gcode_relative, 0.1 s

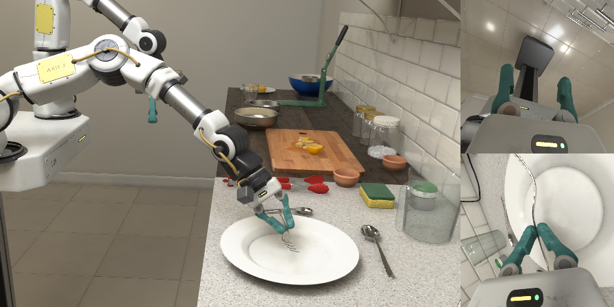R 685 -295 61, 59 -29 -75, -80 -9 -60, 1. L 351 111 172, 0 0 -100, 17 -98 0, 72. Camera 577 -1096 470, -1 95 -31, 100 2 4

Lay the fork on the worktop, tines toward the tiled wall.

T1 G91 G1 X-0.8 Y15.1 Z3.4 A0.0 B-0.3 C5.5 S0.0
